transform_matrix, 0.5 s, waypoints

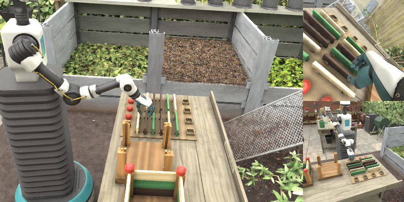R 616 -210 113, -1 0 -100, 100 -2 -1, 26, tips 15 27 124, 21 68 126, 4 68 125, -13 69 122, -28 71 109. Base. Camera 393 -1543 1045, 16 83 -53, 99 -16 5
matrix: 0.021 1.000 -0.010 0.616 1.000 -0.021 0.002 -0.210 0.002 -0.010 -1.000 0.113; gripper: 0.026; thumb: 0.015 0.027 0.124; index: 0.021 0.068 0.126; middle: 0.004 0.068 0.125; ring: -0.013 0.069 0.122; little: -0.028 0.071 0.109
base: 0.000 0.000 0.000

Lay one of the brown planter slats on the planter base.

matrix: 0.004 1.000 -0.002 0.631 1.000 -0.004 0.001 -0.186 0.001 -0.002 -1.000 0.082; gripper: 0.027; thumb: 0.015 0.025 0.124; little: -0.028 0.070 0.109
